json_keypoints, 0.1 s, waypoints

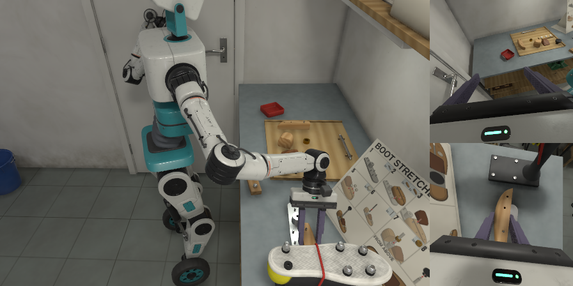R 327 -618 30, -16 -42 -90, -94 34 1, 41. L 204 378 321, 74 -32 -59, -41 -91 -2, 128. Base. Camera -71 -1086 843, 19 78 -60, 97 -26 -4
{"right": {"points": [346.2, -568.0, 138.0, 355.6, -628.2, 30.2, 298.6, -607.6, 30.8]}, "left": {"points": [115.0, 415.7, 392.6, 173.8, 310.1, 320.0, 233.8, 445.4, 322.7]}, "base": [0.0, 0.0, 0.000]}

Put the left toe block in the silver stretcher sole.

{"right": {"points": [346.3, -567.7, 135.8, 359.9, -629.7, 28.2, 294.3, -606.2, 28.9]}, "left": {"points": [115.7, 415.5, 393.2, 174.5, 310.0, 320.5, 234.4, 445.3, 323.1]}}
